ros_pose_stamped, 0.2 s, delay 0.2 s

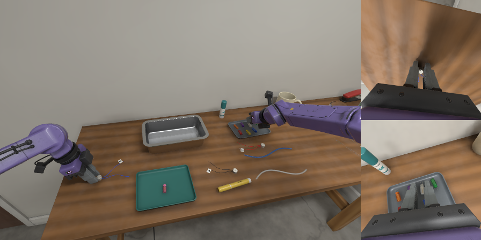R 694 -467 45, 70 -7 -71, -10 -99 0, 20. L 542 211 16, 0 -26 -97, 100 -1 1, 16. Base. Head -11 39. Camera 134 -17 557, 76 -15 -63, -20 -98 0
right_pose: {position: {x: 0.6942, y: -0.4674, z: 0.0448}, orientation: {x: 0.924, y: -0.047, z: 0.380, w: 0.020}}
right_gripper: {position: 0.0198}
left_pose: {position: {x: 0.5418, y: 0.2115, z: 0.0163}, orientation: {x: 0.706, y: 0.696, z: -0.091, w: 0.094}}
left_gripper: {position: 0.0161}
base: {forward: 0.0000, left: 0.0000, turn_left: 0.000}
head: {pan: -0.197, tilt: 0.677}

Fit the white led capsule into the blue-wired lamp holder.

right_pose: {position: {x: 0.6944, y: -0.4675, z: 0.0258}, orientation: {x: 0.922, y: -0.043, z: 0.384, w: 0.019}}
left_pose: {position: {x: 0.5419, y: 0.2116, z: 0.0162}, orientation: {x: 0.706, y: 0.696, z: -0.092, w: 0.094}}
left_gripper: {position: 0.0117}
